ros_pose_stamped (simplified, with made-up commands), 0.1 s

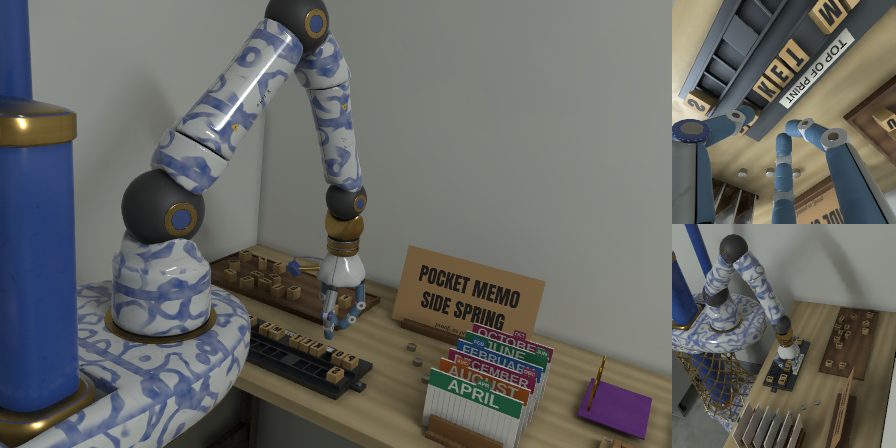R 410 -110 76, 6 -1 -100, 98 18 5, 26, tips 0 -43 146, 9 5 146, -9 5 147. Base. Camera -536 -602 611, 84 46 -30, 51 -86 10
pose: {position: {x: 0.4103, y: -0.1105, z: 0.0764}, orientation: {x: 0.642, y: 0.766, z: 0.012, w: 0.026}}
gripper: {position: 0.0263}
thumb: {thumb_x: 0.0000, thumb_y: -0.0432, thumb_z: 0.1462}
index: {index_x: 0.0086, index_y: 0.0054, index_z: 0.1464}
middle: {middle_x: -0.0088, middle_y: 0.0050, middle_z: 0.1466}
base: {forward: 0.0000, left: 0.0000, turn_left: 0.000}

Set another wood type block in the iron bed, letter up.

pose: {position: {x: 0.4308, y: -0.0512, z: 0.0772}, orientation: {x: 0.573, y: 0.819, z: 0.011, w: 0.022}}
gripper: {position: 0.0266}
thumb: {thumb_x: 0.0000, thumb_y: -0.0430, thumb_z: 0.1460}
index: {index_x: 0.0085, index_y: 0.0055, index_z: 0.1469}
middle: {middle_x: -0.0090, middle_y: 0.0055, middle_z: 0.1466}
base: {forward: -0.0001, left: 0.0001, turn_left: 0.000}
